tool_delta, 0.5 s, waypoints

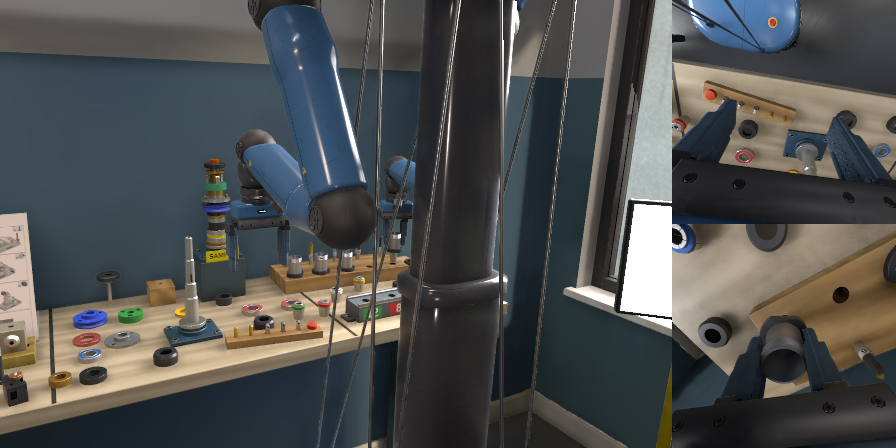R 188 431 1575, 0 100 0, -99 0 -11, 40. L -149 326 1017, 0 100 0, -89 0 -46, 94. Base. Camera 548, 0 24 97, 100 -2 0

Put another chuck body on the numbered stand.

R662431479500500451460 L501500500 B500500500
